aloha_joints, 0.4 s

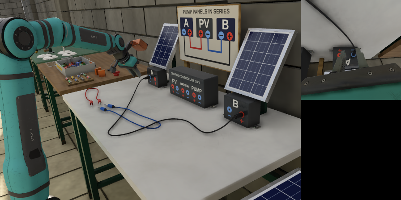R joints -36 4 103 -13 40 22, 684 412 88, 53 21 -82, -36 93 0, 28. Camera 116 -856 459, 42 84 -35, 87 -48 -10
[-0.628, 0.063, 1.803, -0.232, 0.694, 0.388, 0.26]

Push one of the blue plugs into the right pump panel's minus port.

[-0.545, -0.031, 1.919, 0.165, 0.655, -0.283, 0.28]
